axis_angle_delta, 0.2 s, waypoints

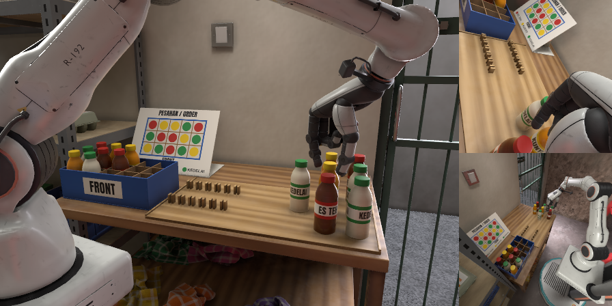R 534 -364 173, 0 0 -100, 59 81 0, 30, tips 22 31 176, 22 102 178, 9 62 105, -14 57 94, -31 55 84. Camera -200 -496 379, 86 45 -25, 46 -89 0

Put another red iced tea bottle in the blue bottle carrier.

position: 0.0 0.0 -0.6; gripper: 2.5; thumb: -0.1 0.5 0.0; index: -0.1 -0.6 0.0; middle: -0.1 0.0 0.0; ring: 0.0 0.0 -0.1; little: 0.1 0.0 -0.1
